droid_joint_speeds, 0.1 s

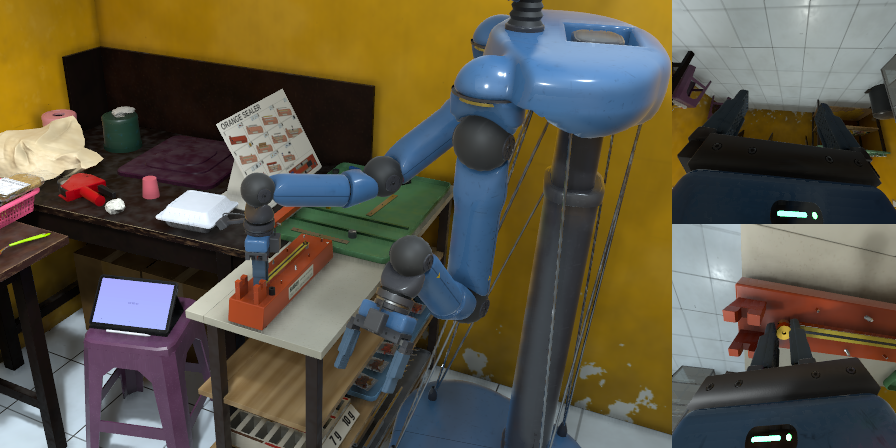R joints -43 53 49 0 -101 -147, 544 212 89, 0 1 -100, 16 -99 -1, 19. L joints 66 -7 145 0 -104 0, 227 544 138, 23 51 -83, -91 41 0, 94. Torso joints 562. Base. Camera 44 1523 932, 21 -87 -45, -97 -25 2

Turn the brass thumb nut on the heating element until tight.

[0.00, 0.01, -0.02, -0.01, 0.02, 1.52, 1.00, 0.00, 0.00, 0.00, 0.00, 0.00, 0.00, 0.00, 0.000, 0.000, 0.000, 0.00]
